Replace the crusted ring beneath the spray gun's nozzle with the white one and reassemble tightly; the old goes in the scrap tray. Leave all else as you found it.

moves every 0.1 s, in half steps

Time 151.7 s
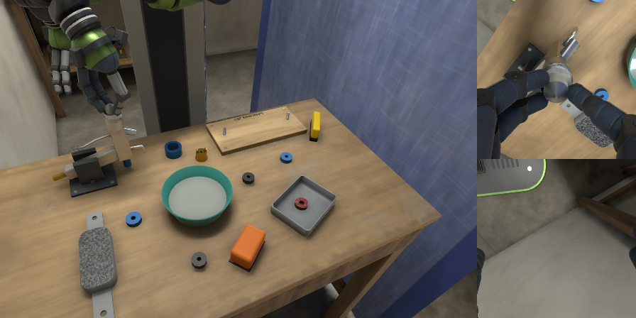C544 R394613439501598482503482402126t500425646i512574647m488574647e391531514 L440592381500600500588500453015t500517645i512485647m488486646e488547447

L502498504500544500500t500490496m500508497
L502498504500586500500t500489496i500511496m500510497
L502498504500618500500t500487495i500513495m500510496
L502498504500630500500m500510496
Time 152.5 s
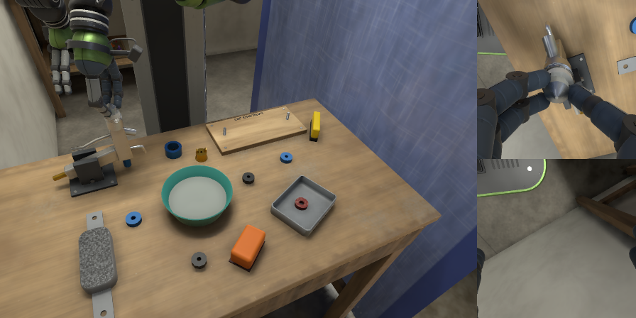C544 R394613439501598482503482402126t500425646i512574647m488574647e391531514 L440593381500600502499502400013t500517645i512486646m488488646e501549459

L504498500496590502500t500497499i500502499m500502499
L502498500496540502500t500501500i500499500m500499500
L502498500498474502500t500502500i500498500m500498500
L502500500500420500500t500503500i500496500m500497500
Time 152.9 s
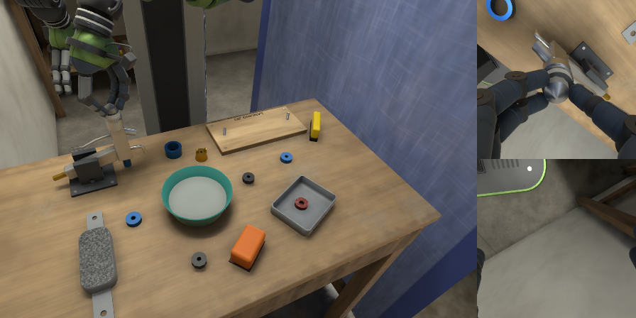C544 R394613439500598482503482402126t500425646i512574647m488574647e391531514 L440592381500600500458500409017t500519645i512485646m488486646e503550461

L502500500500386500500t500504500i500495500m500495500
L500498500498372500500t500505500i500494500m500493500
L498498500498368500500m500494500
L498498498498368500500t500496500i500504500m500504500
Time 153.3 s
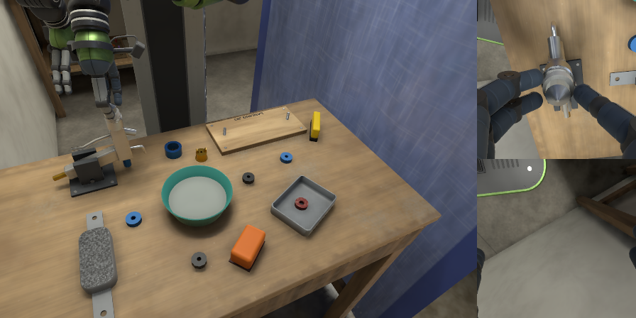C544 R394613439500598482503482402126t500425646i512574647m488574647e391531514 L441593381500600501528501404028t500525645i512479646m488480646e498549456

L498498498498368500500t500496500i500504500m500504500
L500498498498376498500t500495500i500504500m500505500
L500498500500412498500t500495500i500504500m500503500
L502498500500454498500i500503500
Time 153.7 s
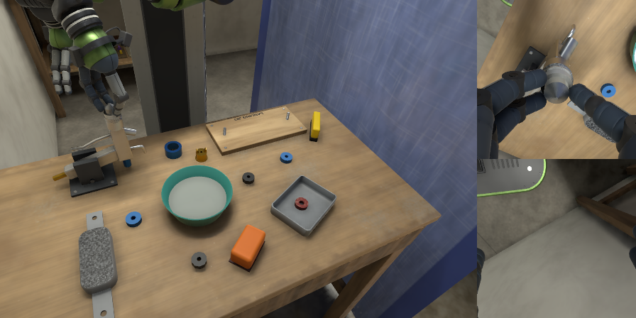C544 R394613439500598482503482402126t500425646i512574647m488574647e391531514 L440592381500600499582500442019t500520645i512483646m488484646e489547448

L502498502t500498500i500501500
Lt500493497i500504498m500505498
Lt500488494i500509496m500509496
Lm500510496
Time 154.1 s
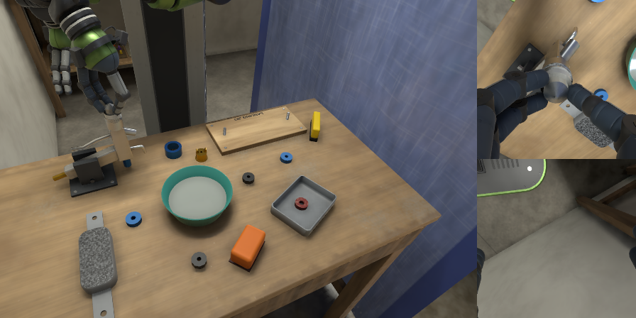C544 R394613439500598482503482402126t500425646i512574647m488574647e391531514 L440592381500600500588500453015t500517645i512485646m488485646e488547447

Lt500488495i500510496m500510496
L502498502500524500500t500487495m500510496
L502498502500566500500t500489496i500509497m500509497
L502498504500604500500t500488495i500510496m500510496
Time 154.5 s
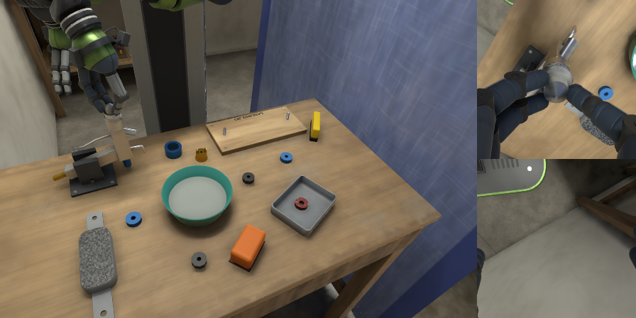C544 R394613439501598482503482402126t500425646i512574647m488574647e391531514 L440593381500600500584500446014t500517644i512485646m488486646e490548449

L502498504500624500500t500486494i500512495m500511495
L502498504498630500500t500484493i500513495m500512495
L502498502498632500500
L504498502498634500500
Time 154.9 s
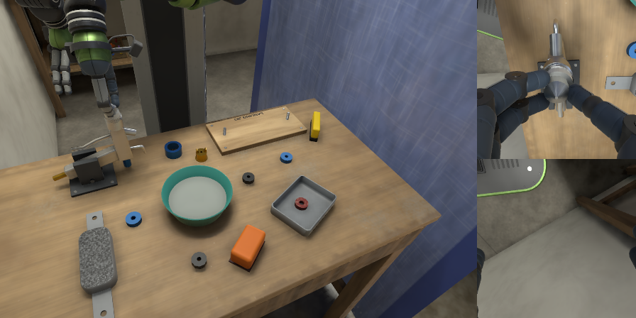C544 R394613439501598482503482402126t500425646i512574647m488574647e391531514 L440593381500600501518501402013t500517644i512486646m488487646e498549456

L504498502498634502500
L504498502496610502500t500492497i500507498m500506498
L504498500496566502500t500500501i500499500m500499500
L504498500498506502500t500501500i500498500m500498500
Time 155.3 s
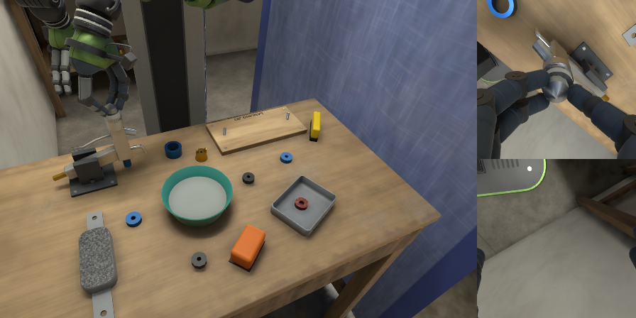C544 R394613439501598482503482402126t500425646i512574647m488574647e391531514 L440593381501600501455501411014t500518645i512486646m488487646e503550461

L504498500500444502500t500503500i500497500m500497500
L502500502500400500500t500503499i500496500m500496500
L500500500498376500500t500502499
L498498500498370500500t500501500
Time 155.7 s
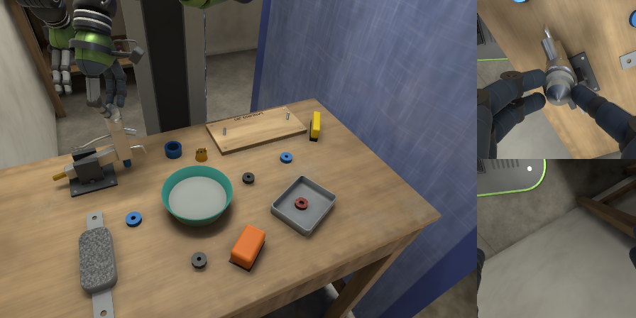C544 R394613439500598482503482402126t500425646i512574647m488574647e391531514 L441593381500600501499501400022t500521644i512482646m488483646e501549459

L498498498498368500500t500501500
L498498498498368500500t500498501i500504500m500503500
L498498498498368498500m500503501
L500498500500392498500t500497501m500503501
